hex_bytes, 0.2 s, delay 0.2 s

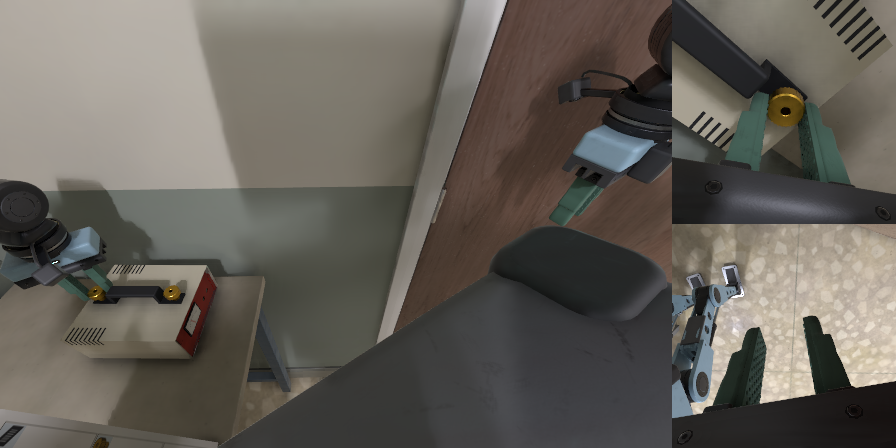R 327 254 284, 0 100 0, 86 0 51, 30. L -452 446 277, 0 100 0, -86 0 -51, 25. Base. Camera 565, 0 70 71, 100 0 0

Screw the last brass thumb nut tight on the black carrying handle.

800800800800800800B9E80080D80B8028033CEA3A800800800
